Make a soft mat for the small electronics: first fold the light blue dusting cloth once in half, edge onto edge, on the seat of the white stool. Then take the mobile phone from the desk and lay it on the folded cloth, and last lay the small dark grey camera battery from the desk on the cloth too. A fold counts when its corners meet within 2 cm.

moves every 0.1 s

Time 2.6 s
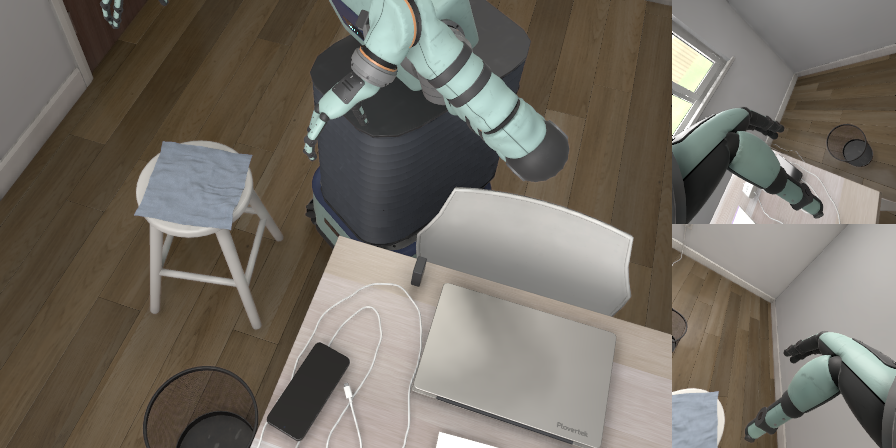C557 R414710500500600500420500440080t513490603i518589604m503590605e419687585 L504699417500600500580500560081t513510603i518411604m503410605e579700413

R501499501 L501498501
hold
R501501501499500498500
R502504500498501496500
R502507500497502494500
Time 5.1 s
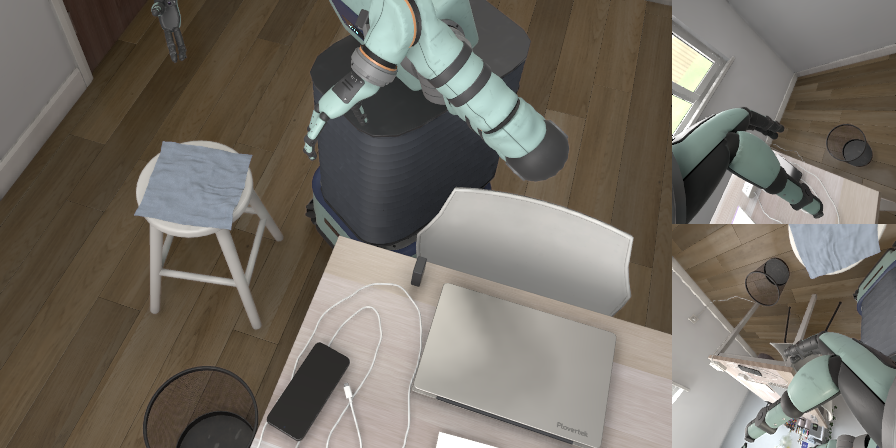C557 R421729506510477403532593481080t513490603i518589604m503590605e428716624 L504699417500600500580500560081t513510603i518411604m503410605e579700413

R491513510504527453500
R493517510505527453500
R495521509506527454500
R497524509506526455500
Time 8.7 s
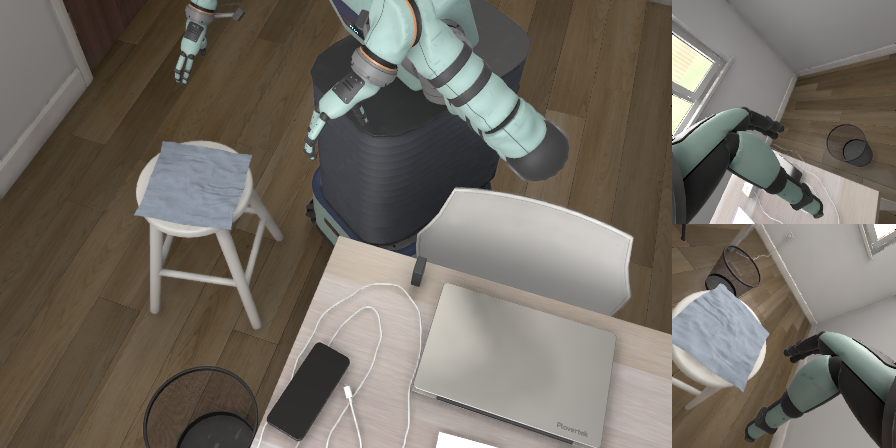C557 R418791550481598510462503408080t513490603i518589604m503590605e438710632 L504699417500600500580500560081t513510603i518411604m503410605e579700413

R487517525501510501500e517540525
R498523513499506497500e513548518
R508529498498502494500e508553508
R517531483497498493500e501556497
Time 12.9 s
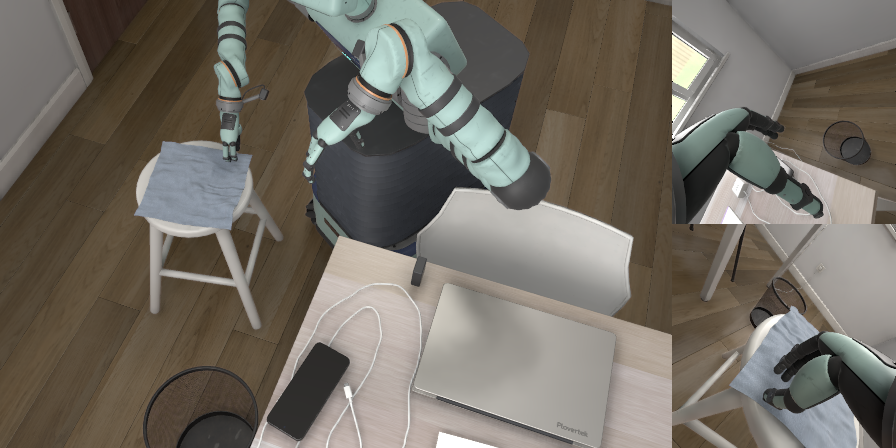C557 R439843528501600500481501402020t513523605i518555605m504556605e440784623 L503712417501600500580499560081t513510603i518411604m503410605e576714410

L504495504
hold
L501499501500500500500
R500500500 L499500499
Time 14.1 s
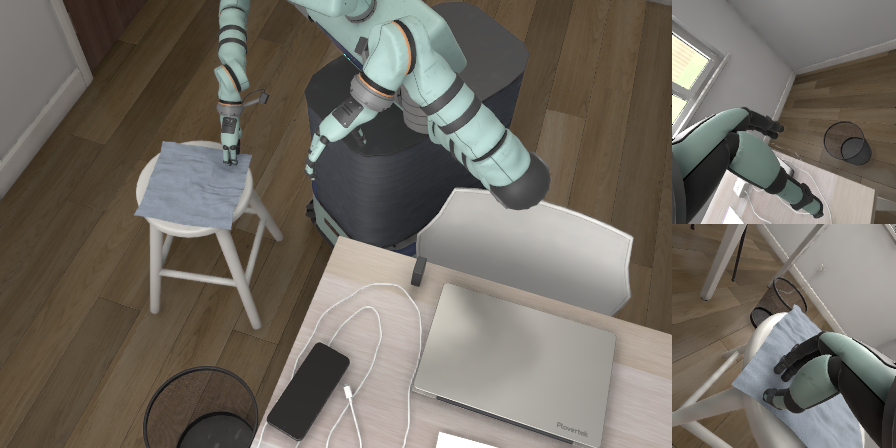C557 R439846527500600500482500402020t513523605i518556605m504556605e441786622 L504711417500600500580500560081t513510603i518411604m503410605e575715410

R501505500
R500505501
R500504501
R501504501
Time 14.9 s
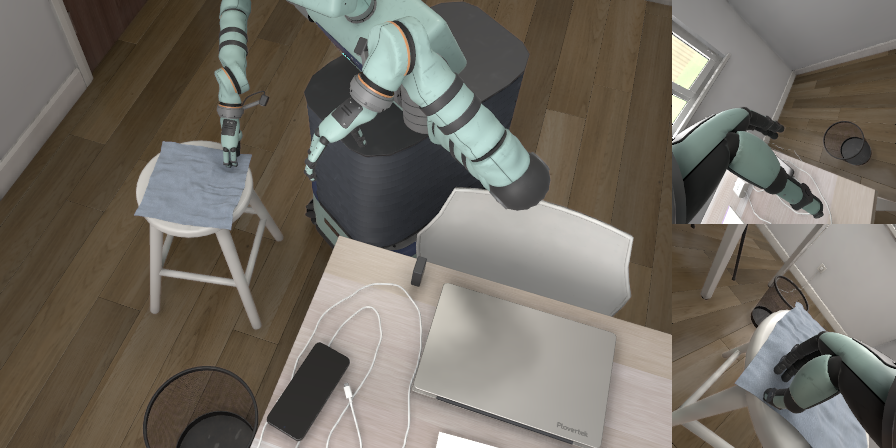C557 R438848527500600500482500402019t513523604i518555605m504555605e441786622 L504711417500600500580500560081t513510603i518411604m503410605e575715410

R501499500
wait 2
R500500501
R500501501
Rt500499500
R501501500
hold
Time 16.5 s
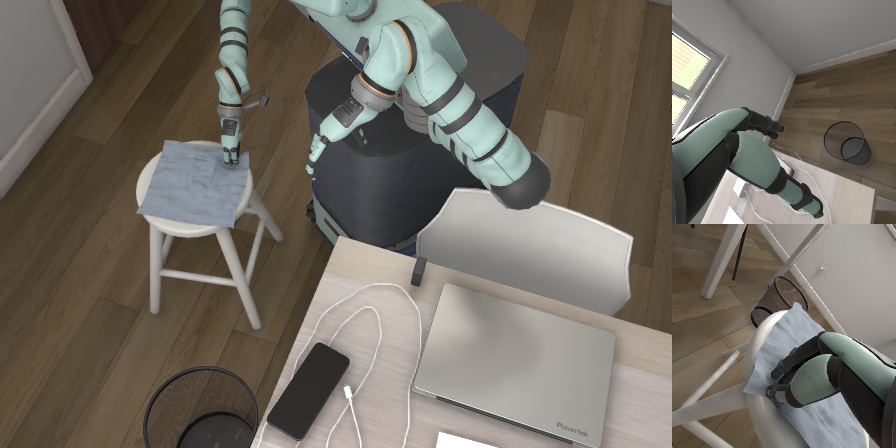C557 R439848527500600500482500402004t512529605i518547605m504546605e441787621 L504711417500600500580500560081t513510603i518411604m503410605e575715410

R500501501t501506500i500494500m500495500
Rt501506500i500494500m500495500
Rt500507500i500493499m500494500
R501502501t500505499i500497499m500498499
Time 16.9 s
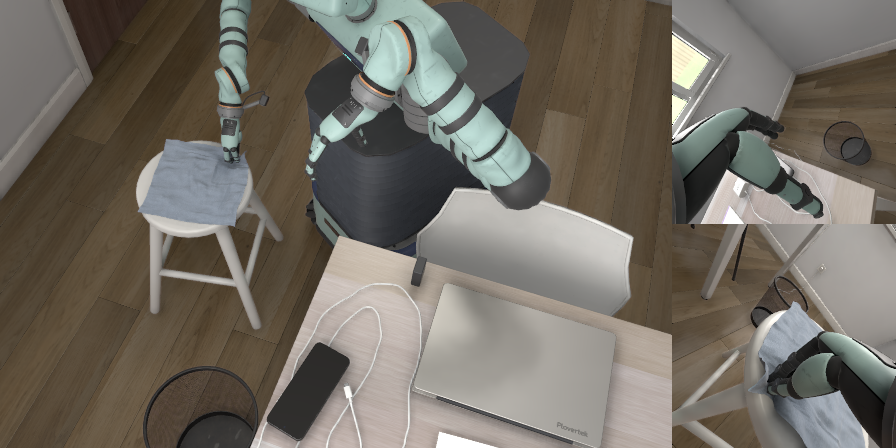C557 R438847527500600500482500402000t512533606i518541605m503542606e441786622 L504711417500600500580500560081t513510603i518411604m503410605e575715410

Rt501512496i499493498m500496498
R501502501t502521493i498489495m501492496
R500501500t502523492i498488494m501490496
hold
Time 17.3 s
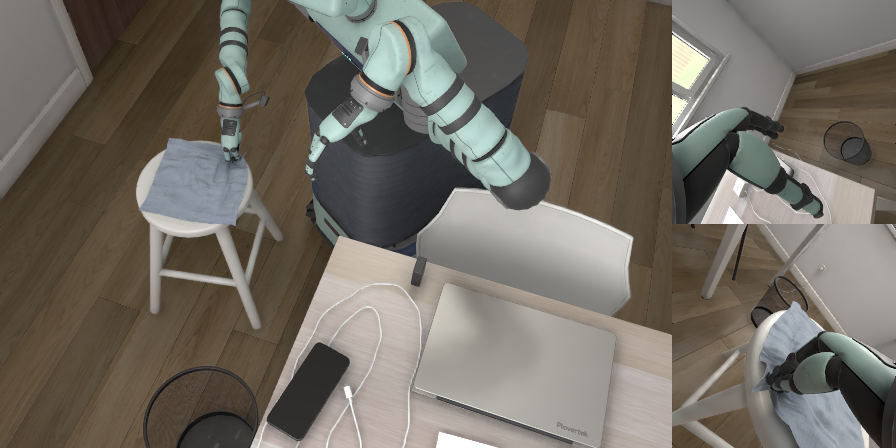C557 R439848527500600500482500402000t511539605i519537604m504539605e441787622 L504711417500600500580500560081t513510603i518411604m503410605e575715410

Ri496491496
hold
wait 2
R500493498
R500486495
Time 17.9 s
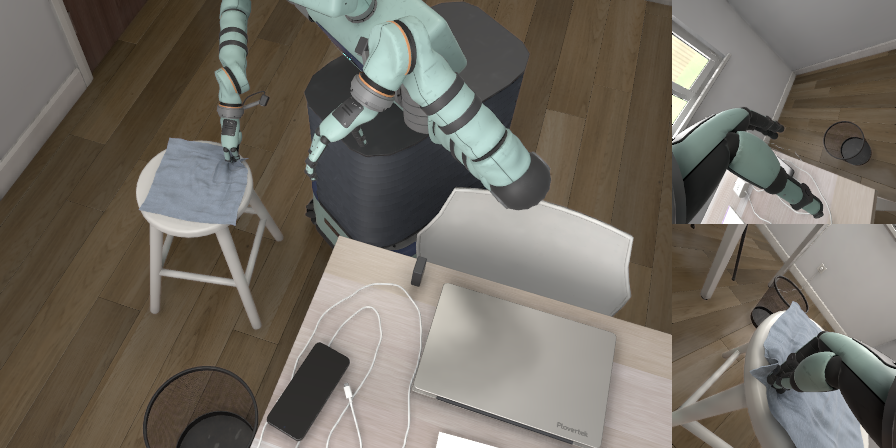C557 R438847526500600500482500402000t512540604i519538604m504539605e441787621 L504711417500600500580500560081t513510603i518411604m503410605e575715410

R500484494
R499485495
R499490497
R500496499
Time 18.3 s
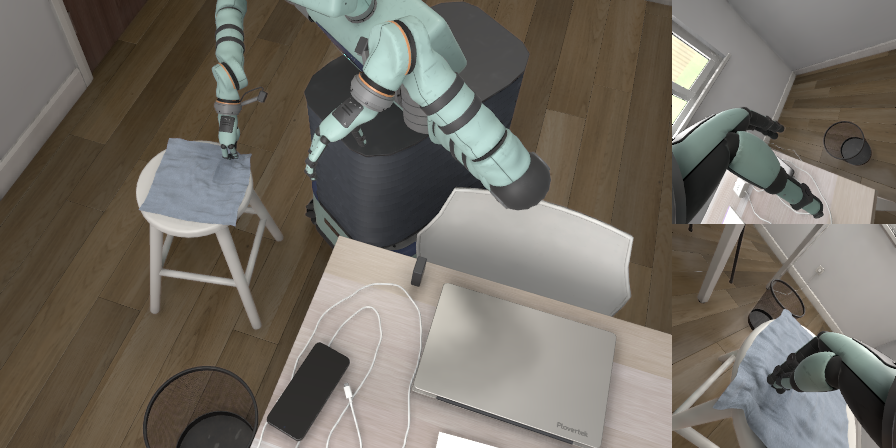C557 R438841524500600500482500402000t512540604i519538604m504539605e438786620 L504711417500600500580500560081t513510603i518411604m503410605e575715410

Rt501497500i498503501m500503500
hold
Rt501497500
hold
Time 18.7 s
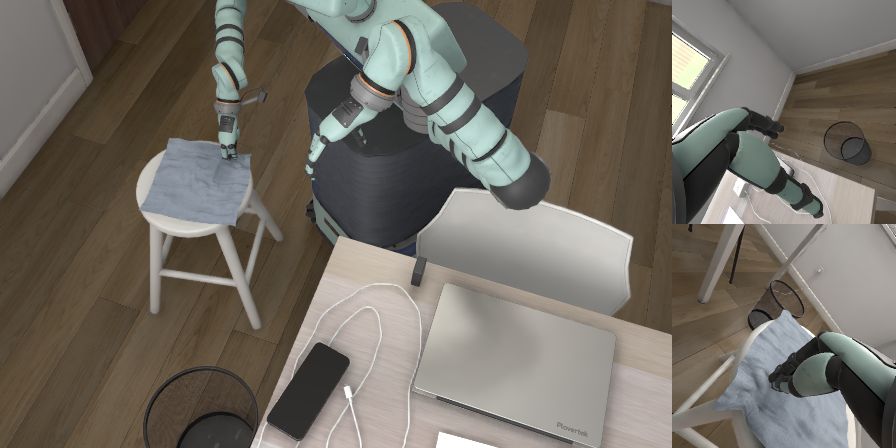C557 R438841524500600500482500402000t511539604i518542605m504541605e438786620 L504711417500600500580500560081t513510603i518411604m503410605e575715410

Ri501500500m499501500
Rt501499500
hold
Rt501498500i500501500
hold
Rt500498500
hold
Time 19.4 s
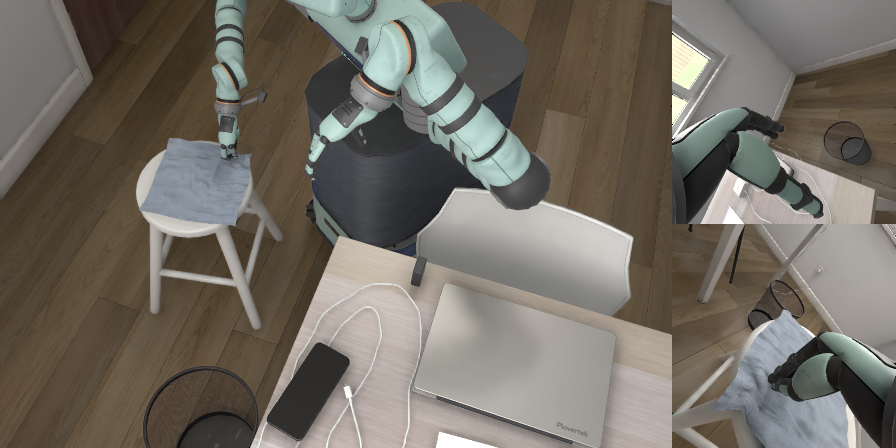C557 R438841524500600500482500402000t511538603i518540605m503541605e438786620 L504711417500600500580500560081t513510603i518411604m503410605e575715410

Rt500500499i501502501
hold
hold
Ri501501500
R501498502t500499500m499502500
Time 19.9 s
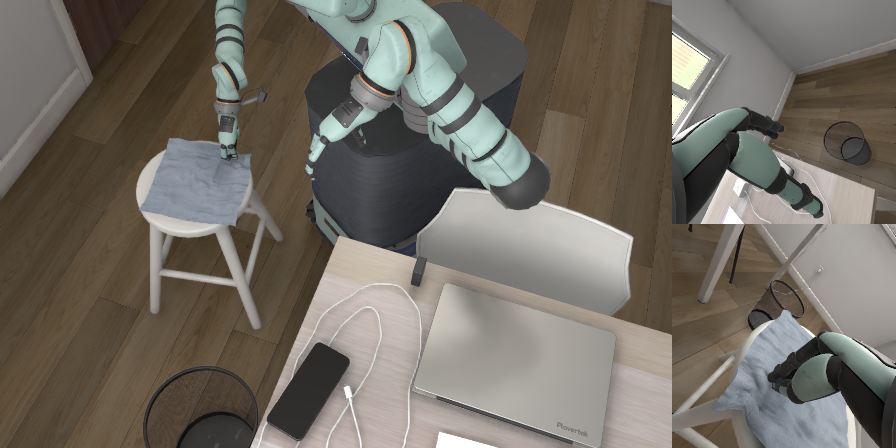C557 R438841524500600500482500402000t511538602i519541605m503541605e438786620 L504711417500600500580500560081t513510603i518411604m503410605e575715410

R503499506500501501500t500493501i501506501m499507501
R504501508t500485501i501514502m499512501
R504505506t500484501i501518502m499514501
R502506503m500509500
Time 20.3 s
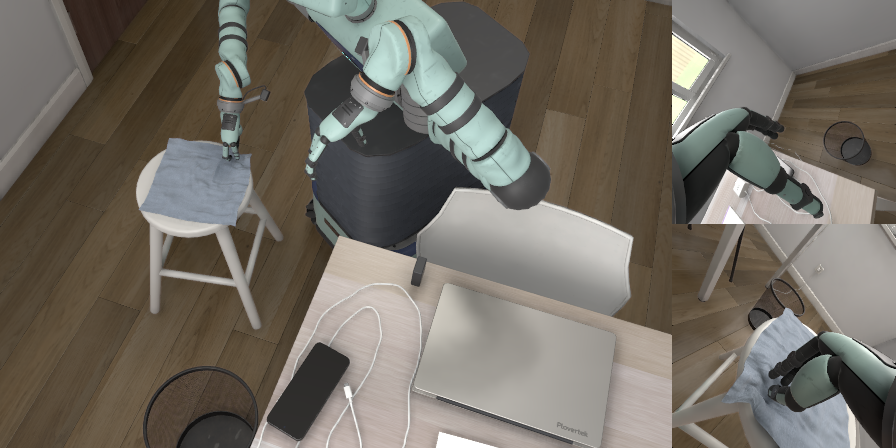C557 R439842526499600500482500402012t511526603i520550608m501553606e440785622 L504711417500600500580500560081t513510603i518411604m503410605e575715410

Rt501495501i500508499m501504500
Ri499502499
Rt501500500m501500500
Rt501501500i499499499
R501500500i499500499
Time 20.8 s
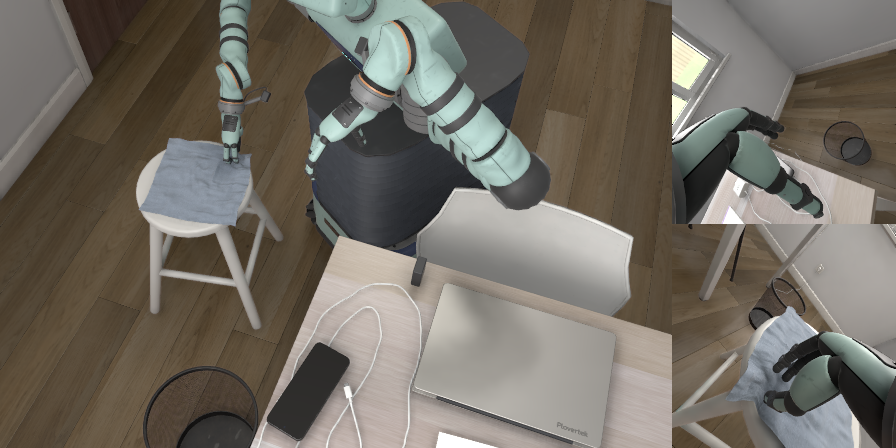C557 R439843526499600500482500402022t512522604i519556606m503557606e441786622 L504711417500600500580500560081t513510603i518411604m503410605e575715410

R501502500
R500504501t501501501i499499500m501499500
R500504501500500499500i499499500m501499499
R501504500
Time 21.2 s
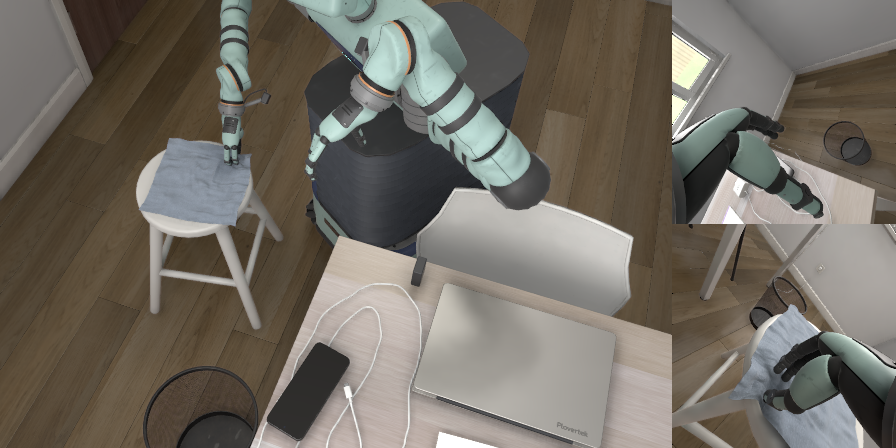C557 R439845526500600500481500402021t512522605i518556605m503556606e441786622 L504711417500600500580500560081t513510603i518411604m503410605e575715410

R501504500
R500505501
R500505501
R501504500
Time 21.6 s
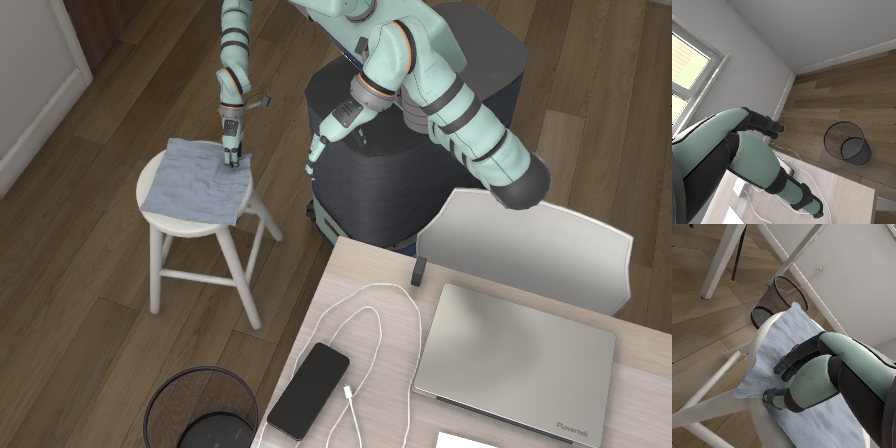C557 R439848526500600500481500402020t513523605i518555605m504555605e442787621 L504711417500600500580500560081t513510603i518411604m503410605e575715410

R500499500
Rt501501499
hold
R501499501
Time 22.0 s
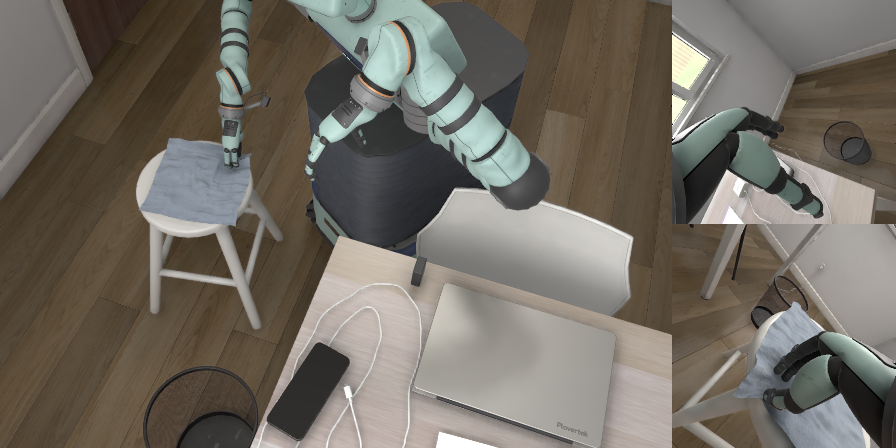C557 R439848526501600500482500402020t513523604i518555605m504555605e442787621 L504711417500600500580500560081t513510603i518411604m503410605e575715410

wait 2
R500500500
R500501500
R501501501i500501500
Rt500500501
hold
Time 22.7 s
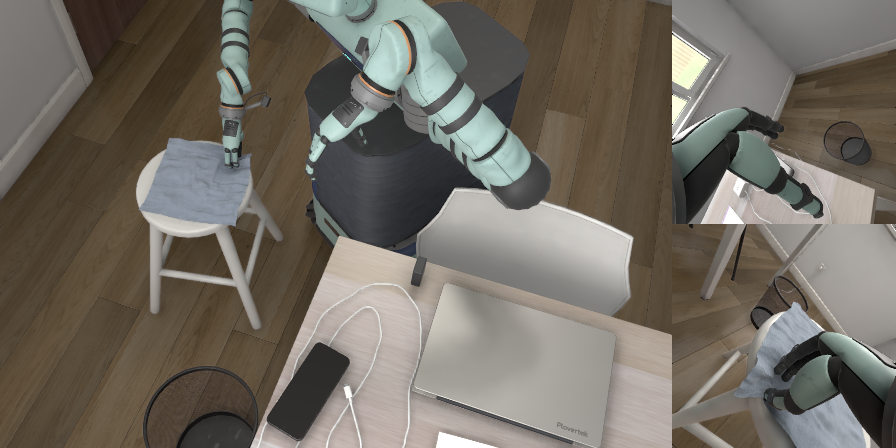C557 R439848526500600500481500402019t513524604i517555605m504555605e442788621 L504711417500600500580500560081t513510603i518411604m503410605e575715410

Rt500499501
R500501500
R500501498i501501500
R499502495
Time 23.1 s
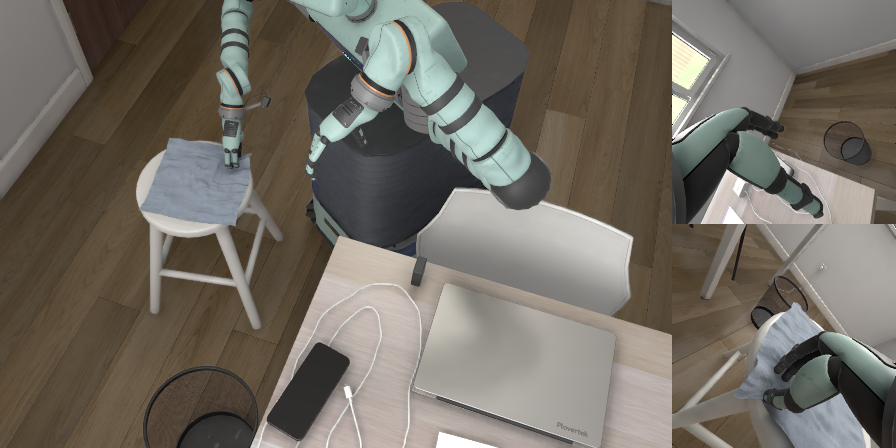C557 R439848526500600500482500402021t512522605i518556605m504555605e442788621 L504711417500600500580500560081t513510603i518411604m503410605e575715410

R499502494
R499502494i499500500
R499501496t501503499i499499500
Rt501504499
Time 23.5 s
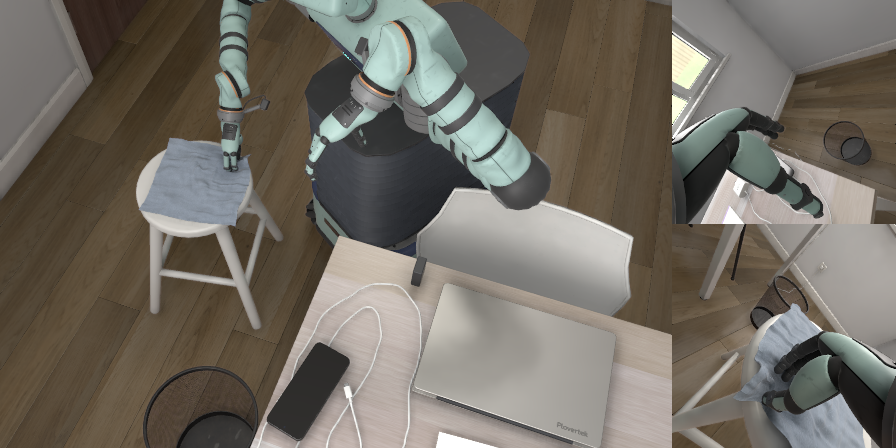C557 R439848523500600501482501402022t512520605i517556605m504555605e441789619 L504711417500600500580500560081t513510603i518411604m503410605e575715410

Rt501504499
Rt501504499
hold
Rt501503500
hold
R500501501i500498500m500498500
Rt500504500i500496500m500496500
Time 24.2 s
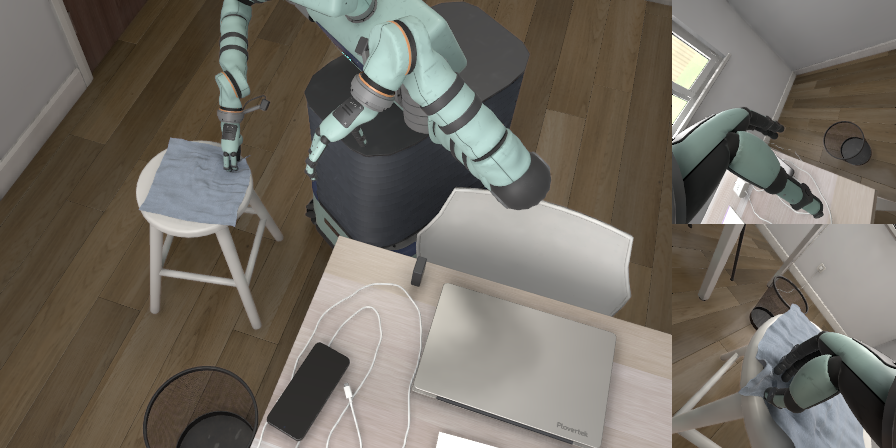C557 R439848523500600500482500402017t513525604i517554605m504554605e441790619 L504711417500600500580500560081t513510603i518411604m503410605e575715410

R500502501
Rt500504500i500496500m500496500
Rt500504500i500496500m500496500
Rt500504500i500496500m500496500
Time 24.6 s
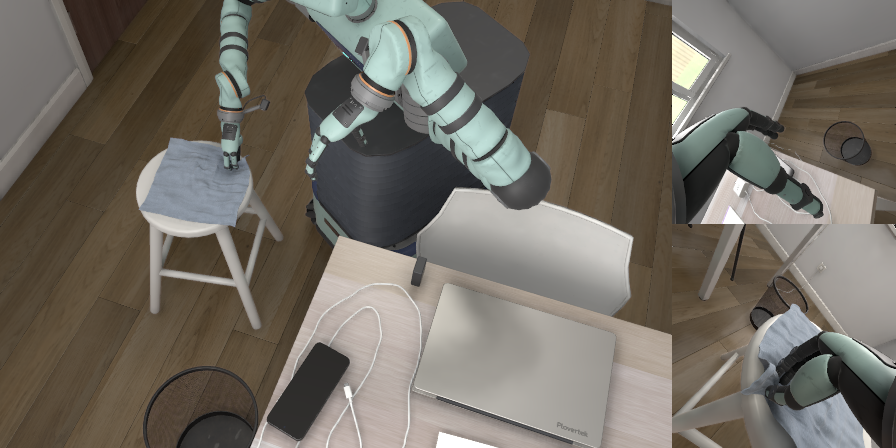C557 R439848523500600500482500402009t513528605i517549605m504549605e441789619 L504711417500600500580500560081t513510603i518411604m503410605e575715410

Rt500505500i500496500m500496500
R500503500t500505500i500495500m500496500
Rt500500499i500495500m500495500
R500502501t500499500i500495500m500495500
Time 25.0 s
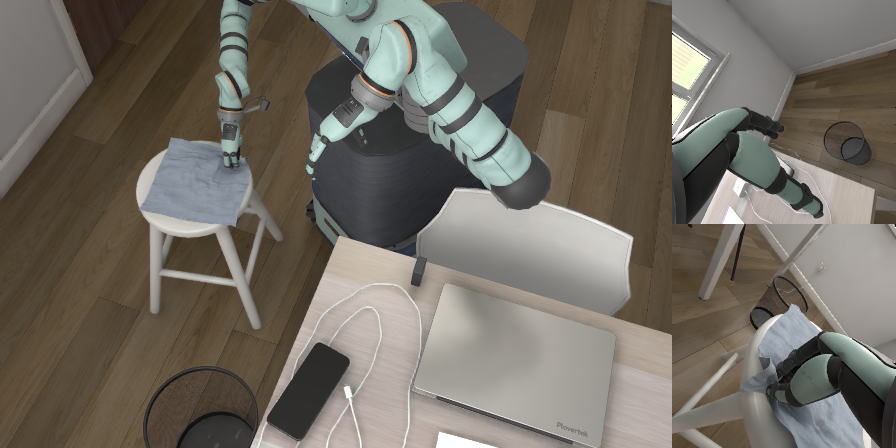C557 R439848523500600500482500402002t512529604i517544606m504544605e441790619 L504711417500600500580500560081t513510603i518411604m503410605e575715410

Ri500495499m500495500
Ri500494498m500495500
Rt500503499i500497499m500500499
Rt501510497i499494497m500498498
Rt502516495i499490496m500496498
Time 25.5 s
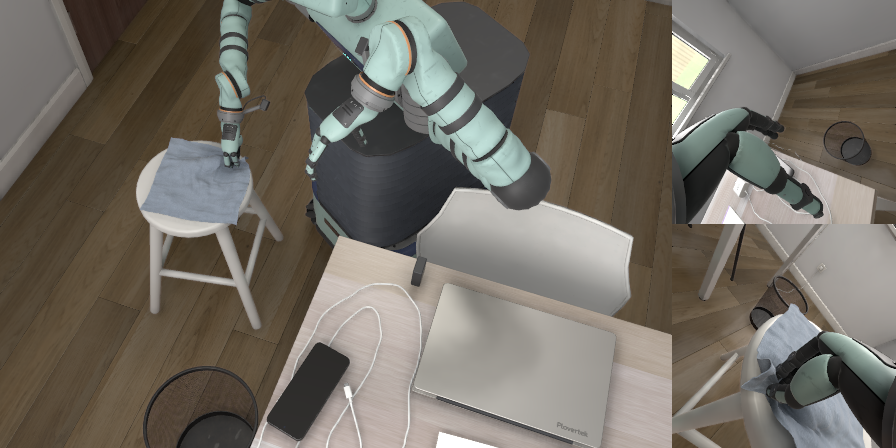C557 R439848523500600500482500402000t512529604i518542605m503542605e441790619 L504711417500600500580500560081t513510603i518411604m503410605e575715410

Rt502518494i499488495m500494497
hold
Rt502518494m501494497
hold
Rt503518494
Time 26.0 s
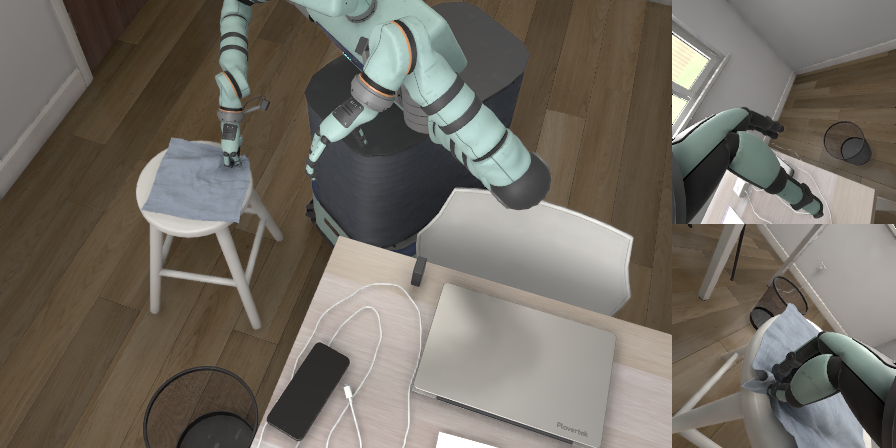C557 R439848523500600500482500402000t512531604i522539605m503542605e441790619 L504711417500600500580500560081t513510603i518411604m503410605e575715410

Rm501493497
R500498500
R500493498
R499488495
R499484494500500501500
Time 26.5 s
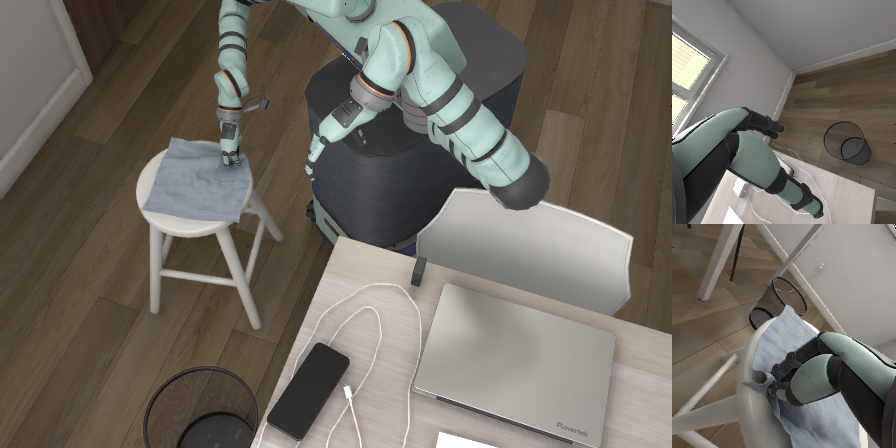C557 R439845522500600500482500402000t512531605i522539605m504542606e440789618 L504711417500600500580500560081t513510603i518411604m503410605e575715410

R499484494
R500490497
hold
hold
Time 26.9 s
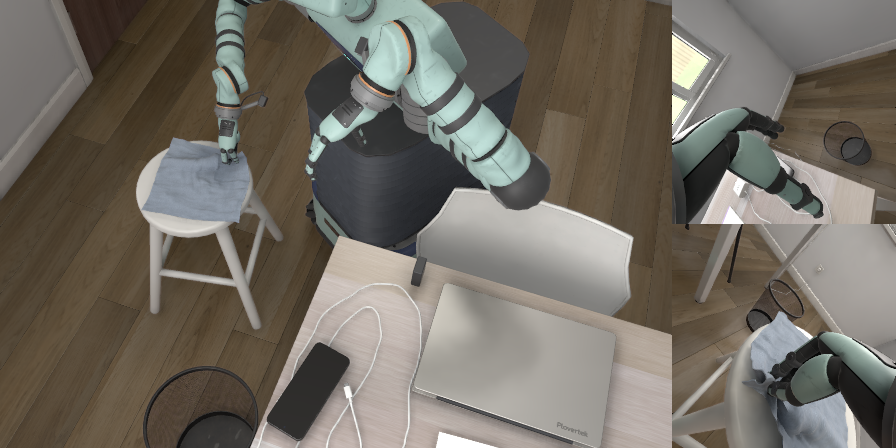C557 R438841521500600500482500402000t512531605i522539605m504542606e438789617 L504711417500600500580500560081t513510603i518411604m503410605e575715410

hold
R500493496503500499500
R499486490507499499500
R498478482512499498500
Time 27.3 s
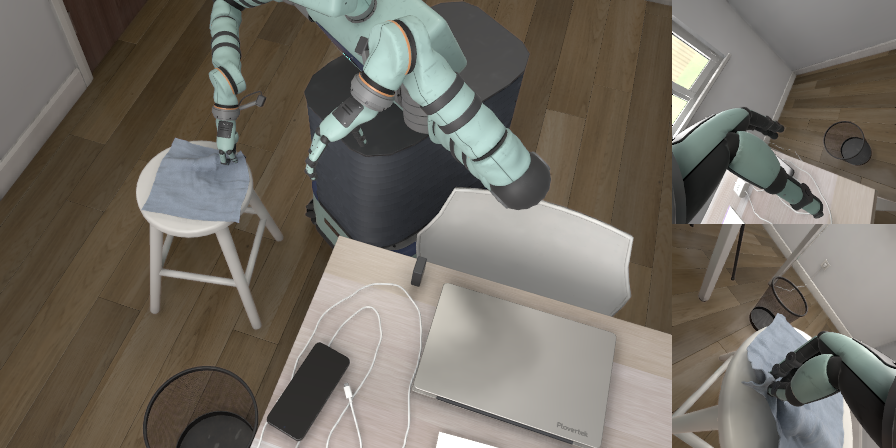C557 R438838518501600508482508402000t512531605i522539605m504542606e435789613 L504711417500600500580500560081t513510603i518411604m503410605e575715410

R498472475515499497500
R497473469516499497500t503518493
R496479465516499497500
R496491463517498497500
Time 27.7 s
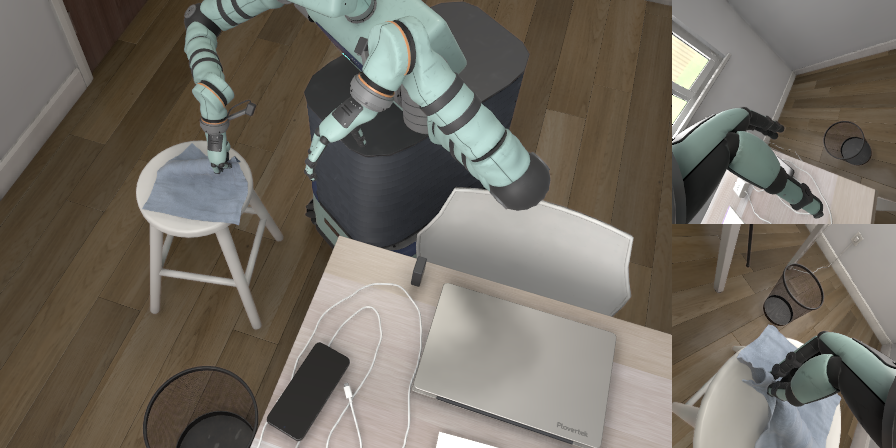C557 R436828504505595532485532407000t512531605i522539605m504542606e421789587 L504711417500600500580500560081t513510603i518411604m503410605e575715410

R496504463517498498500
R496514465515499498500
R497521470513499498500
R498524478510499499500
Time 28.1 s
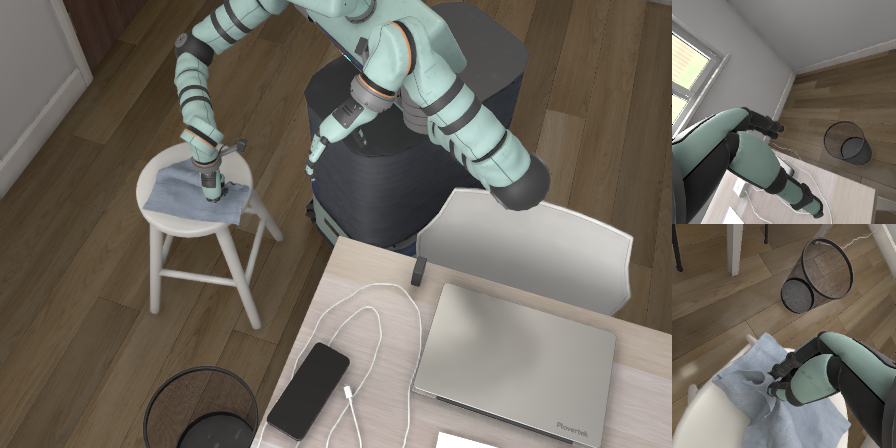C557 R435835490507584553488554416000t512531605i522539605m504542606e419788561 L504711417500600500580500560081t513510603i518411604m503410605e575715410

R499525485506499499500
R499523492503500499500
R500519497
R501510500
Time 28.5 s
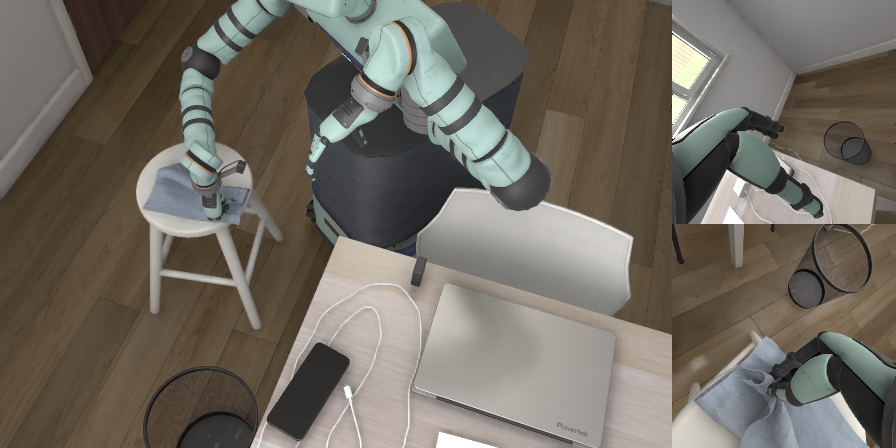C557 R435845487508581558489558419000t512531605i522539605m504542606e423791554 L504711417500600500580500560081t513510603i518411604m503410605e576715410

R500502501
hold
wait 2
Rt502512496i495495498m500498498
Rt501501498i497506500m500507499
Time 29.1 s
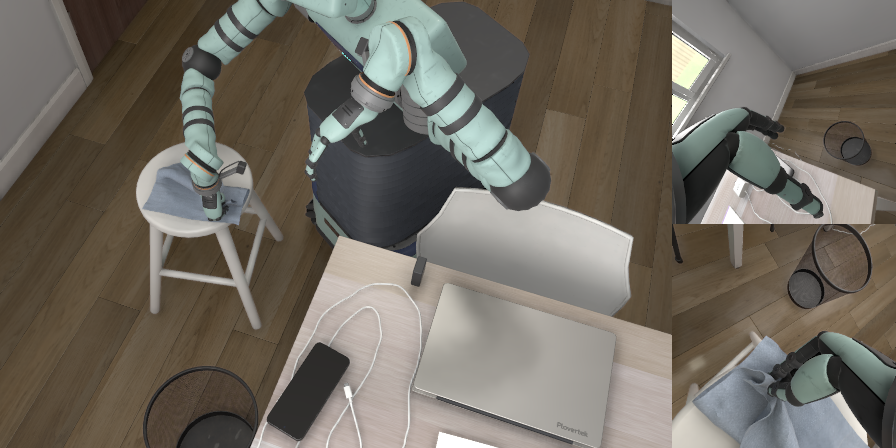C557 R435845487508582557489558419000t511531604i520541605m504542605e423791554 L504711417500600500580500560081t513510603i518411604m503410605e576715410

R500498500t501493500i498515502m500512500
Rt501491500i499514500m500513500
Rt501491501i499512500
Rt500496500i499505499m500504500
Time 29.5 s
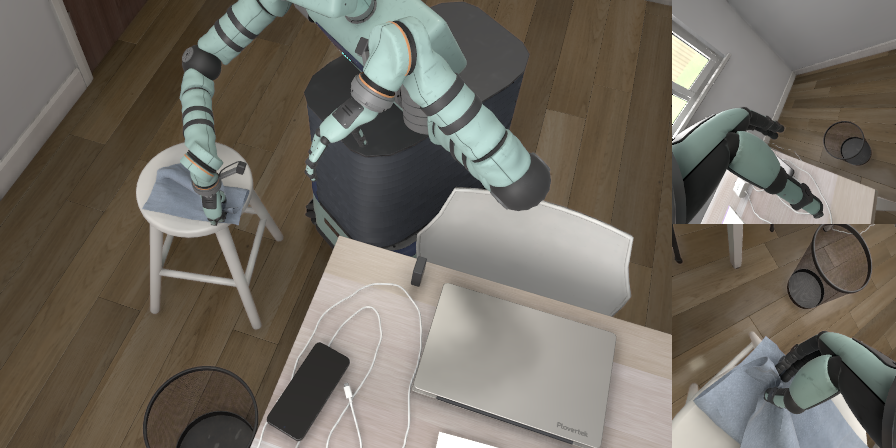C557 R434845487508582557489558419019t513523604i518555605m504556605e423791554 L504711417500600500580500560081t513510603i518411604m503410605e576715410

Rm500501500
hold
Ri500499500
R500498500
R500496496
R499491492
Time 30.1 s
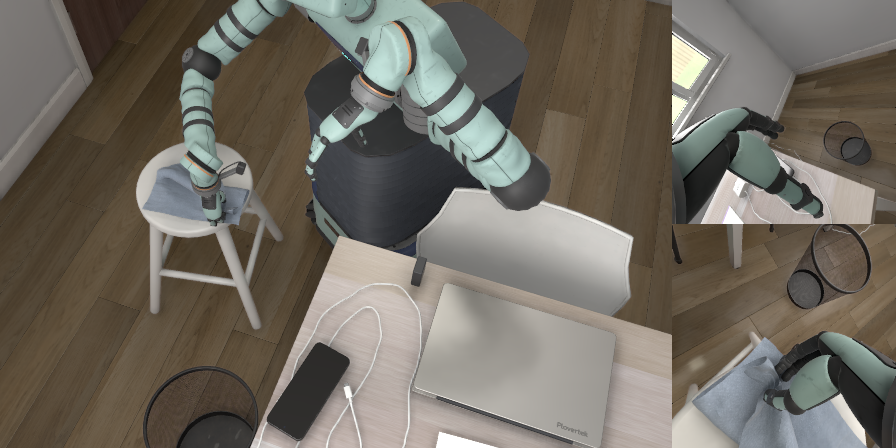C557 R434845486508582557489558419020t512523604i518555605m504556605e423791553 L504711417500600500580500560081t513510603i518411604m503410605e576715410

R499481491
R498472495499501501500
R495475507496505503500
R492482520493510504500e492500529
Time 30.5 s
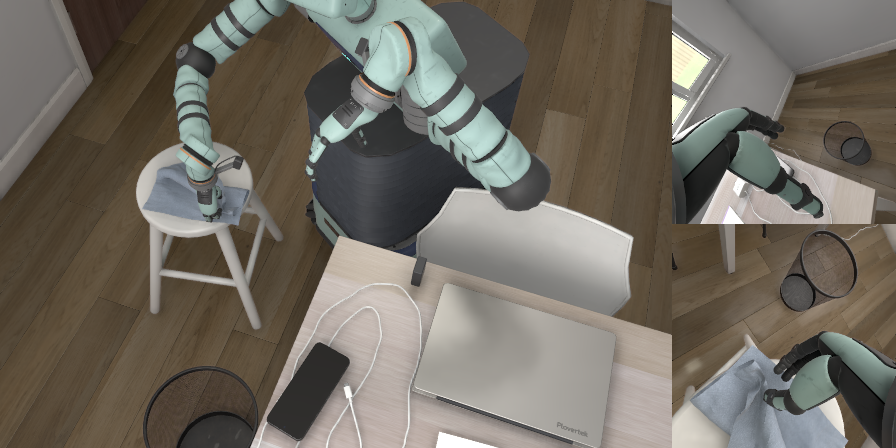C557 R433836484508583554485555418020t512523604i518555605m504556605e420787553 L504711417500600500580500560081t513510603i518411604m503410605e576715410

R489490526491513505500
R489495527490513506500
R490497526490513505500
R490498526490513505500
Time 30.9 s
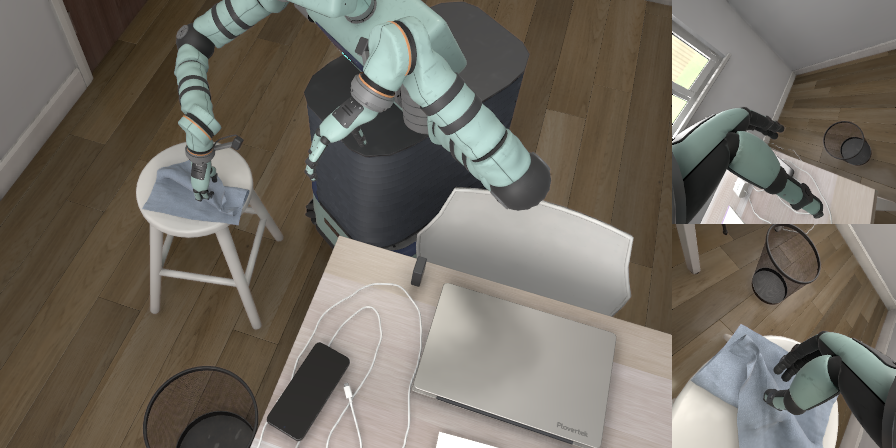C557 R428833495510591539464540416020t512523604i518555605m504556605e419788571 L504711417500600500580500560081t513510603i518411604m503410605e576715410

R489498527491513506500
R490498527491513506500
R490498526490514505500
R490498527490514505500
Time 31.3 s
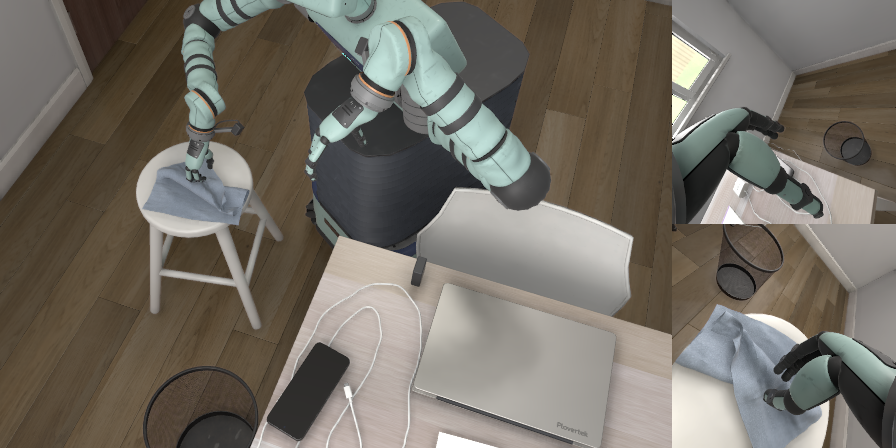C557 R424833506509597523444524420020t512523604i518555605m504556605e421788588 L504711417500600500580500560081t513510603i518411604m503410605e576715410

R489501528491513506500
R489505528491513506500
R490510528491512506500
R490513527492511505500
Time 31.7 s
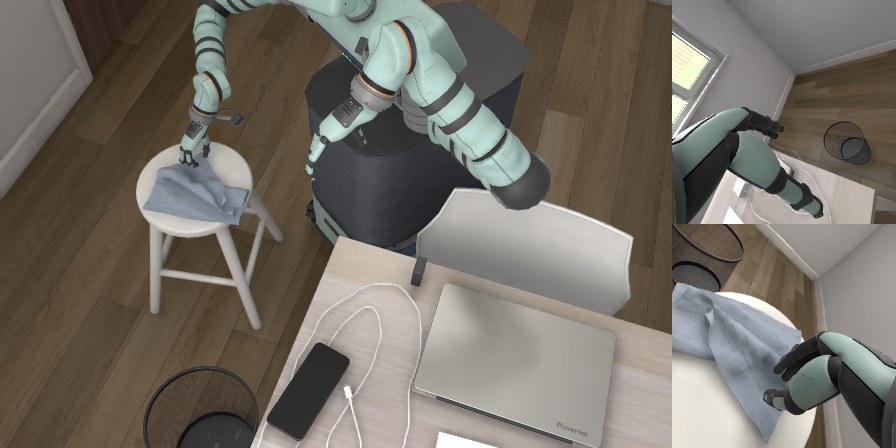C557 R418836517504600507428508431020t512523604i518555605m504556605e427787605 L504711417500600500580500560081t513510603i518411604m503410605e575715410

R492512522494509504500
R494509517496506503500
R497505509498503502500
hold
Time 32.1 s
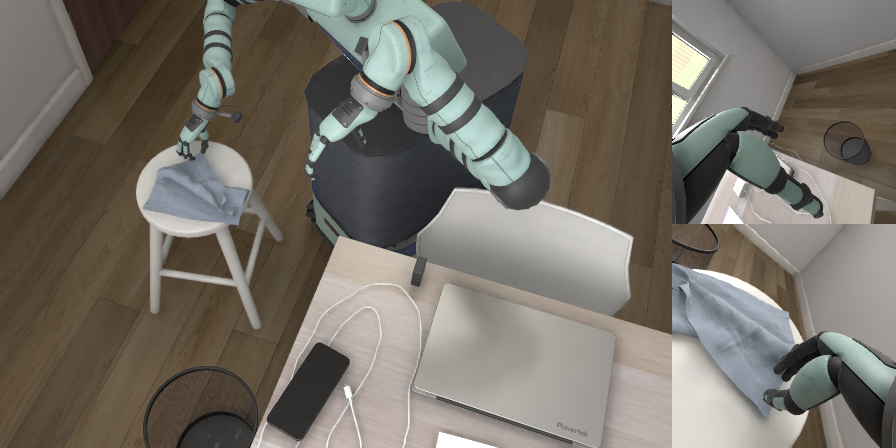C557 R415840524500600500422500438020t512523604i518555605m504556605e432786614 L504711417500600500580500560081t513510603i518411604m503410605e575715410

hold
hold
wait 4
R501500500
R500502500
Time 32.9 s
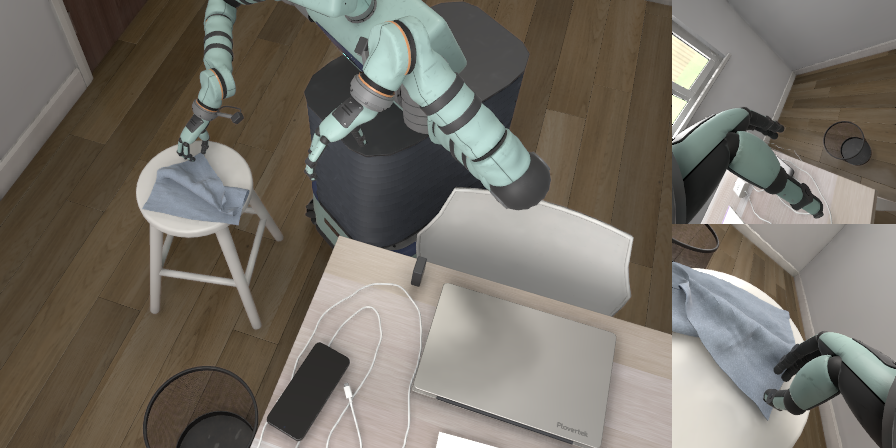C557 R415841524499600500422500438020t512523604i518555605m504556605e433786613 L504711417500600500580500560081t513510603i518411604m503410605e575715410

R500503500
R501504500
R500504500
R500504500
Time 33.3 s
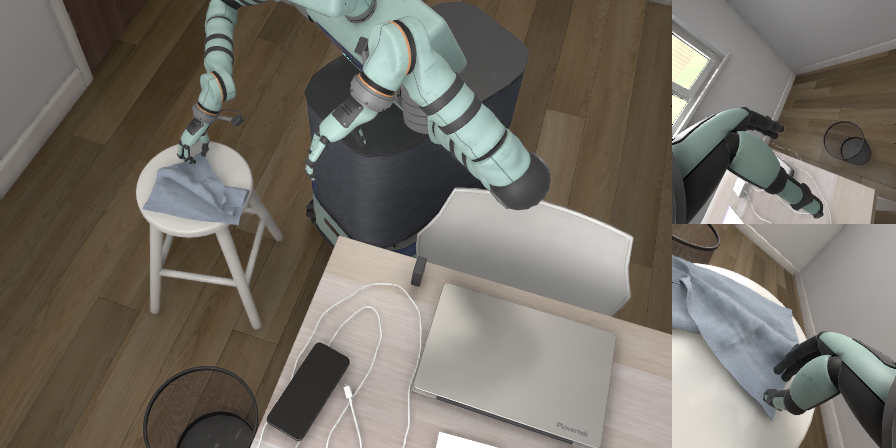C557 R415843524499600500422500438020t512523604i518555605m504556605e433787613 L504711417500600500580500560081t513510603i518411604m503410605e575715410

R500504500499500500500
R500504500
R500504501
R500504501
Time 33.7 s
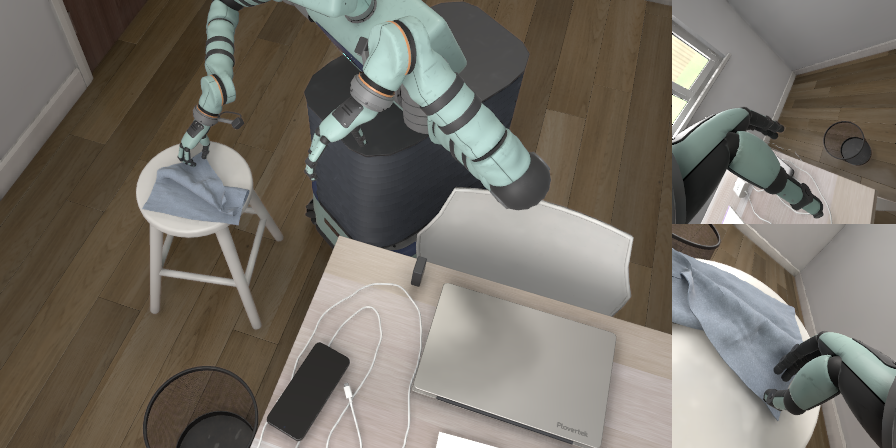C557 R415846524500600500422499438020t512523604i518555605m504556605e434788613 L504711417500600500580500560081t513510603i518411604m503410605e575715410

R501504500
R501504500
R500505501
R500505501
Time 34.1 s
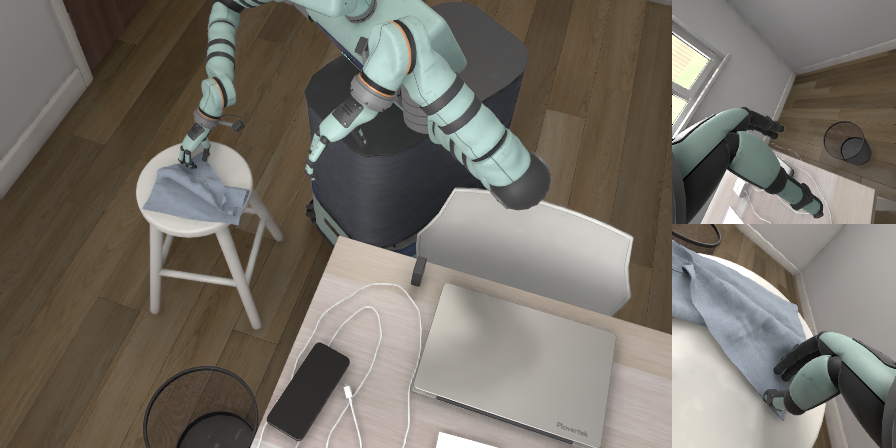C557 R415848524500600499422499438020t513523604i518555605m504556605e435789613 L504711417500600500580500560081t513510603i518411604m503410605e575715410

R500499500
Rt501505500i500498500m500499500
R500499500t501509498i500495498m500498499
Rt501511497i500494498m500497499
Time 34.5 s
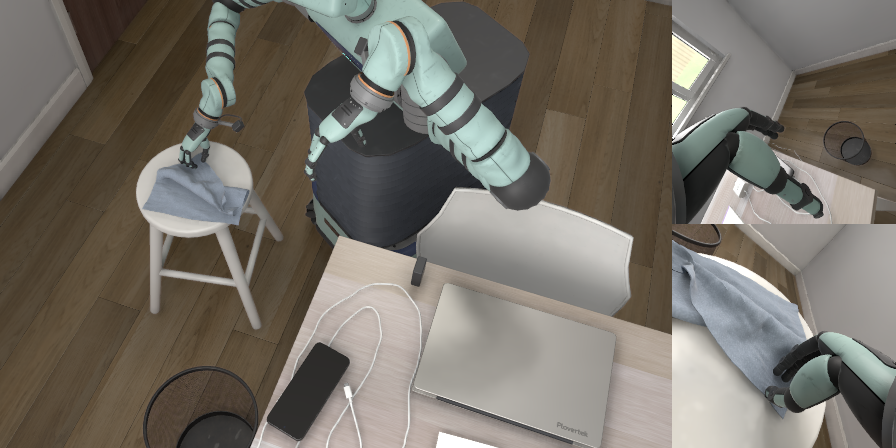C557 R415848524500600500422500438012t513528603i518551604m504554604e435789612 L504711417500600500580500560081t513510603i518411604m503410605e575715410

Ri500495499m500497500
Rm500498500
Rt499491503i500507502m500503501
R501499501i500507502
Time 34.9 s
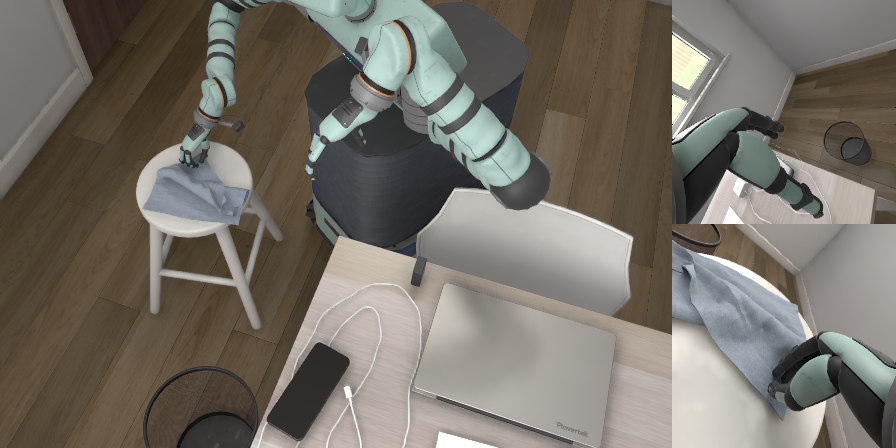C557 R415848524500600500422499438011t513529603i518552605m504554605e435790612 L504711417500600500580500560081t513510603i518411604m503410605e575715410

R501501501
Rt500495501i500503501
Rt500494501i500504501
Rt500493501
Rt500493501
Rt500496501i500502501
Rt500502501i500497501m500496501
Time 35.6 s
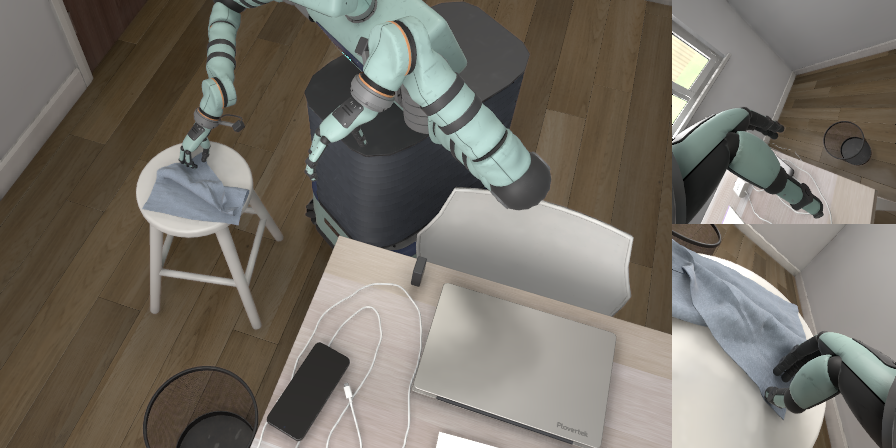C557 R415848524499600499422499438016t513525604i518553605m504555605e435790613 L504711417500600500580500560081t513510603i518411604m503410605e575715410

hold
R500502501t500504500i500495500m500495500
Rt500505500i500493500m500494500
Rt500505500i500493500m500494500
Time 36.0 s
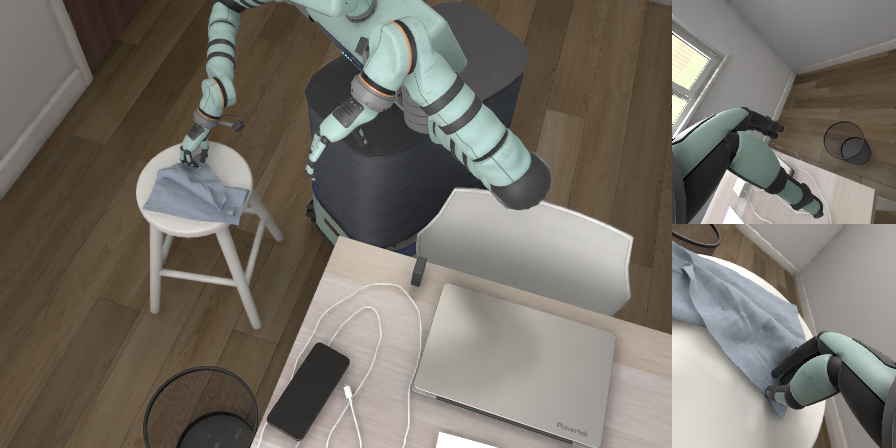C557 R415848524499600499422499438008t513529605i518549606m504549606e435790612 L504711417500600500580500560081t513510603i518411604m503410605e575715410

Rt500505500i500493499m500494500
R501502502t500505500i500492498m500494500
Rt500506500i500493498m500494500
Rt500506500m500494500
